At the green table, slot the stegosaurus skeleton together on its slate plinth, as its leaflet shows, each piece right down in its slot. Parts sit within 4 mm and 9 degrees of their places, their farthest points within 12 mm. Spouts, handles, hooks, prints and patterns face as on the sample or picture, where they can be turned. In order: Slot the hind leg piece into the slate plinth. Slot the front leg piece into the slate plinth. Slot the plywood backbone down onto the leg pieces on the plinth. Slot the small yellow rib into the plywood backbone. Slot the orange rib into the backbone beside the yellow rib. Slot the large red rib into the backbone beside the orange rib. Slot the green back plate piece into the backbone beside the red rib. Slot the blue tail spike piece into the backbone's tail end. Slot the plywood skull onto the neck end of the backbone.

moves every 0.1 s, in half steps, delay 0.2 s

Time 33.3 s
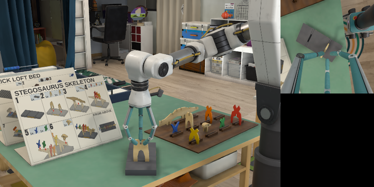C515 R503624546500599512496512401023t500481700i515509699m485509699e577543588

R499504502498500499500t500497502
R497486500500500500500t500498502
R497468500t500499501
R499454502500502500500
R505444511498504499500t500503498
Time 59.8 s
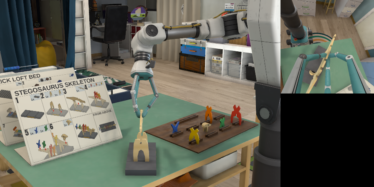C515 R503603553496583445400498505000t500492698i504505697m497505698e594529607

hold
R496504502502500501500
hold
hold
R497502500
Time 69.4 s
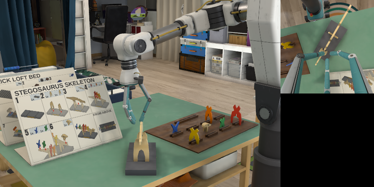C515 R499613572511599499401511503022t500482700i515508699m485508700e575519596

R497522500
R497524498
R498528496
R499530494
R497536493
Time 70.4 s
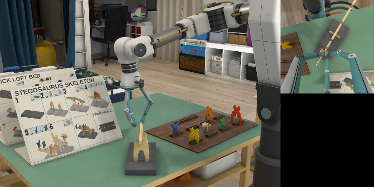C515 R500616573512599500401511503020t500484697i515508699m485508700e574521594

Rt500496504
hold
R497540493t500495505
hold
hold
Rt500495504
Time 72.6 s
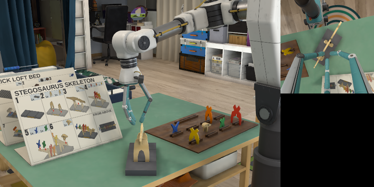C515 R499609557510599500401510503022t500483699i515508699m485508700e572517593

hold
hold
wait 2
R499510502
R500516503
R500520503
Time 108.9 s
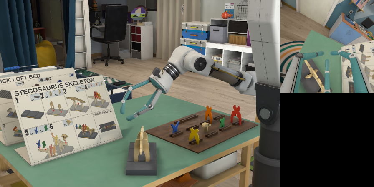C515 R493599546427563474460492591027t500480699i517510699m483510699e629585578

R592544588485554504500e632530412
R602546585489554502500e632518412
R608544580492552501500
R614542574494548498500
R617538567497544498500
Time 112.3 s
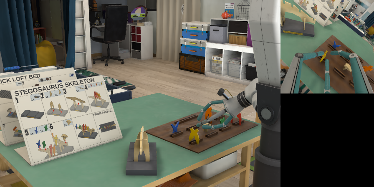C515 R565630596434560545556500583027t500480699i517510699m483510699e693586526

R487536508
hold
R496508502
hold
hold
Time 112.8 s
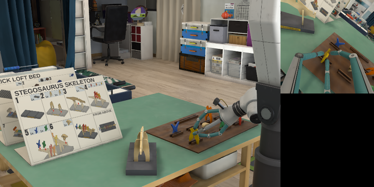C515 R562636598434560545556500583027t500480699i517510699m483510699e689588526

hold
hold
R497500500
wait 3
Rt500502500i498499500m502499500
Rt500504500i496498500m504498500
Rt500504500i496498500m504498500
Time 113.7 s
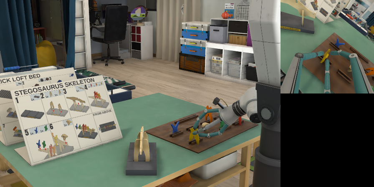C515 R562636598434560545556500583027t500480699i517510699m483510699e689588526

Rt500504500i496498500m504498500
Rt500504500i496498500m504498500
Rt500504500i496498500m504497500
Rt500504500i496498500m504497500
Rt500504500i496498500m504497500
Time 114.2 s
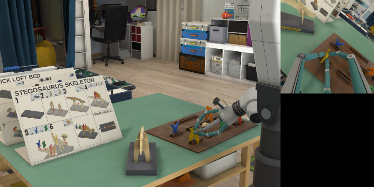C515 R562636598434560545556500583013t500487699i511506699m489507699e689588526

Rt500499500i496497500m504497500
Rt500506498i493495497m508495497
Rt500521491i477486487m524486487
Rt500534484i464478477m537478477
Rt500537481i461475474m539475473
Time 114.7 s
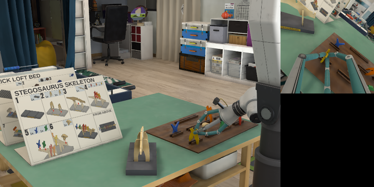C515 R562636598434560545556500583004t500489699i505504699m494504699e689588526

hold
Rt500534483m538474473
Ri463473475m538473474
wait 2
R497484500
R494464498501498498500
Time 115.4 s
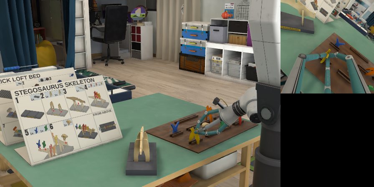C515 R562636598434560545556500583000t500492697i503504698m496504698e689588526

R479444492501494498500t500533484i464473474m537472473
R456438483501488498500e508494547
R428436473501480498500e489502566
R406436463501474498500e471508578
R394438456501470498500i464472475m537472474e455514583
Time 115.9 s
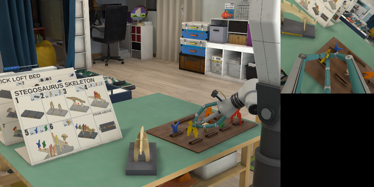C515 R558627596432560542553499585000t500492697i503504697m496504698e689588530

R387440451501468498500e442514584
R384444452501468498500e433514583
R383444451501466498500e425510581
R382446452501466498500i465472475m536471474e417506578
R382450452500466500500e412502575
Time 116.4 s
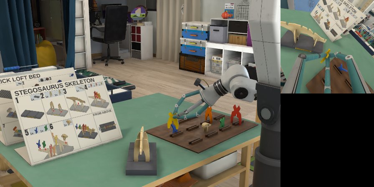C515 R536614586425560528534497594000t500491697i503504697m496504698e675592546

R388460454500468500500e415498567
R397474458500470500500e422496557
R418496466501476498500e448494539
R440520477500482500500e472494522
R466540486e501496506
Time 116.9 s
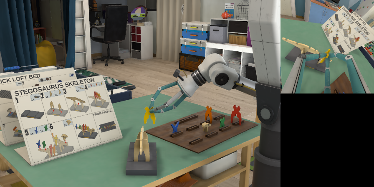C515 R513604575421561511511497599000t500491697i503504697m496503698e654594560

R483550493i466472476m535471475
R494540498
hold
hold
hold
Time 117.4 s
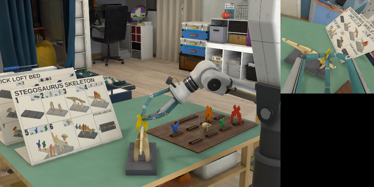C515 R507611572421561506505497600000t500491697i503503697m496503698e649594561

hold
Ri467472476m534470474
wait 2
R496510502502500497500
R493516503501498496500t500535483i468472477m533470475
R493520503501498496500
R496522502
R497520500500500497500
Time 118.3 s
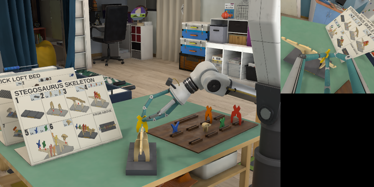C515 R507612572421561507505496600000t500491697i503503697m496503698e649594561

R497520500
hold
R497510500i469471477
hold
hold
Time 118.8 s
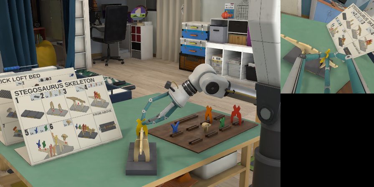C515 R507616572422562506505496600000t500491697i503503697m496503698e648594561

hold
Ri470472478m532470476
hold
hold
R496506502
hold
hold
Ri471471478m531469476
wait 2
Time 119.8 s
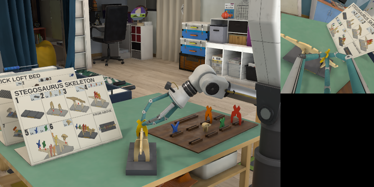C515 R507616572422563506505496600000t500490698i504502697m496502698e649594561

R497510500
R497516500
R497520500i471472479m530469477
R497524500
R497524500
R497524500
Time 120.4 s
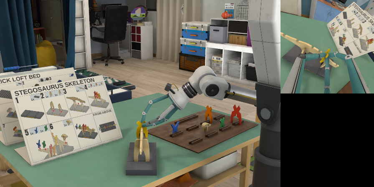C515 R507618572422563506505496600000t500490698i504502697m496502698e649594560

R497518500i472471480m529469477
hold
hold
hold
hold
hold
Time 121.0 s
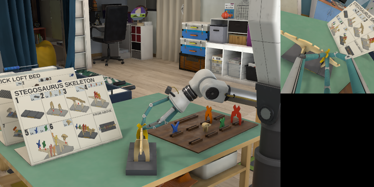C515 R507620572422562506505496600000t500490698i504502697m496502698e650594559

hold
R496506502t500519493i485486492m516485491
R497504505500500500500t500501500i500500501m500500501
Rt500499500i501500500m499500500
R497502505t500498500m499500500
R503488502t500499500i501500499m499500499
R513468502t500498500i502501500m498501500
R532450510500504500500t500492500i510506500m491505500e542488517
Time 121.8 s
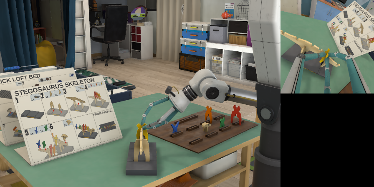C515 R507620573422562506504496600004t500487698i506504698m495503699e650594560

R550444523502510501500t500490501i511506501m490506501e556486515
R571456546500520500500t500494501e575486505
R585468563499528502500t500500501m496502501e587486491
R595482577499532502500t500503500
R597492584499536502500
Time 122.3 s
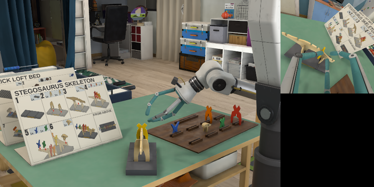C515 R517611578422562511511496599028t500477699i517510699m484509699e659593561

R596498589500536503500t500501500
R595502590500538503500e589480465
R595504590502538501500e585478467
R594506592502538501500e578478467
R594508592500538503500e570478464
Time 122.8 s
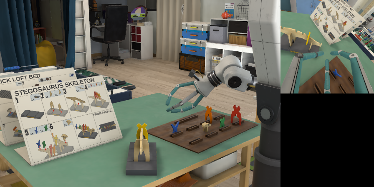C515 R536608595426561528533497594027t500480699i517510699m483510700e672591556

R594510592500538503500e564480462
R594510592500540503500e557482462
R591512592502540501500
R591512592502540501500
R590514594502538501500e532490466
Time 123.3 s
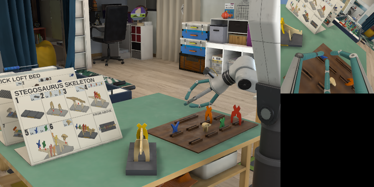C515 R557609616435559547557498582027t500480699i517510699m483510700e684588549

R590516594500538503500e525490471
R589518596500538503500e519494477
R586526596502538501500e508498479
R579530596502536501500
R560544585502530501500
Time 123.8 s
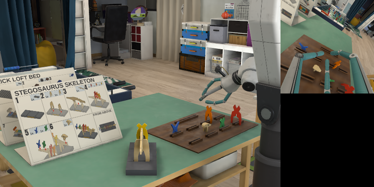C515 R579612638450558565579500561027t500480699i517510699m483510700e687587543

R539554572500522500500
R517558552501514498500
R500552534e488506499
R494538518
hold
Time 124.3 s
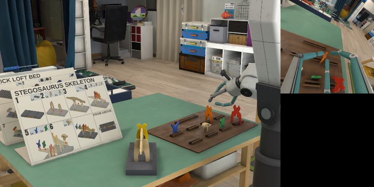C515 R591621655462557573589500546027t500480699i517510699m483510700e681591541

hold
hold
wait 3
R496500499
hold
hold
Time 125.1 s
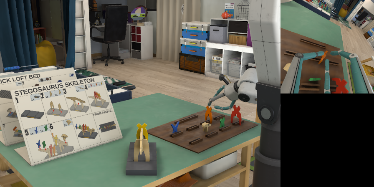C515 R590624656463557573589499546027t500480699i517510699m483510700e681591541

hold
R497516505499500502500
R494530508
R492544514
R490550517
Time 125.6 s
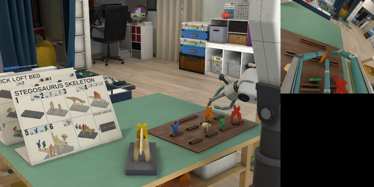C515 R590625656463557573589500546027t500480699i517510699m483510700e680591541

R488546516
R490540515
R493526507
R495514504
hold
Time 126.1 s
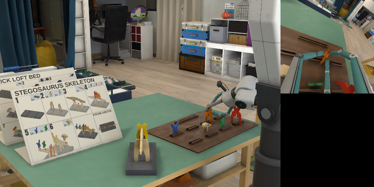C515 R589633659462557573589500546027t500480699i517510699m483510700e676593540

R497504500
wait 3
Rt500502501i499499501m503499500
Rt500504501i497498501m505498500
Rt500505500i496498500m505497500
Rt500507500i495497500m505497500
Rt500506500i495497500m505497500
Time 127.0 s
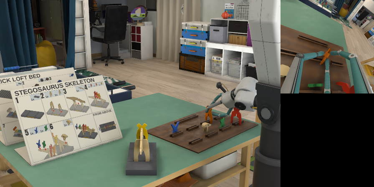C515 R588634660462557573589500546023t500482700i516509700m486509700e675593540

Rt500506500i495498500m505497500
Rt500506500i495497500m505497500
Rt500501499i495497499m500499499
Ri495496499
Ri498498499m500499499
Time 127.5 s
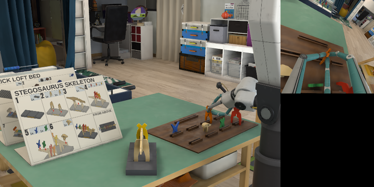C515 R588634660462557573589500546008t500490701i509506700m492506701e675593540

Rt500518494i485490493m519489492
Rt500531486i469481482m535480481
Rt500540480i458474471m543474472
Ri458473471m540473473
Rm538471473
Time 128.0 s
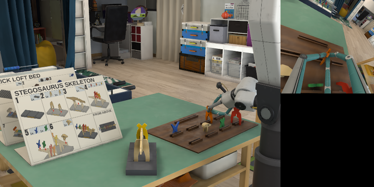C515 R589634660462557573589500546002t500492699i505505699m496505698e675593540

Rt500536482i459472471
hold
hold
R497482500e527486514
R496460499500498500500e535482520
R485436487500494500500i460471471m537470473e541478525
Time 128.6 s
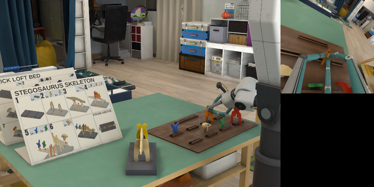C515 R588634660462557573589500546000t500493698i504505698m497505698e675593541

R472426470500490500500e541478522
R449426444499482502500
R433434422499476502500
R419444407499470502500m536469474e532482510
R413452401500468500500e528484513
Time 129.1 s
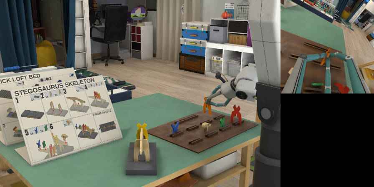C515 R583620654457557570586501552000t500493698i505505698m497505698e680590544

R412458400500468500500e523486516
R410462399499466502500e514488518
R410464399497466500500e509490519
R408466398497466500500e504492522
R408468398497466500500e495496524
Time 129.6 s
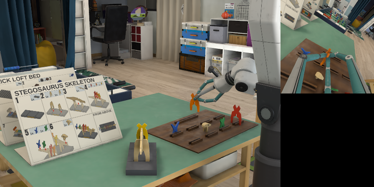C515 R565610632442557559572501569000t500492698i504504698m497505698e681589547

R408470398499466502500i461471472m535468474e490498525
R408472398499466502500e484502526
R408472398499466502500e477502528
R407472396497466500500e467504528
R406474398497466500500e460504528
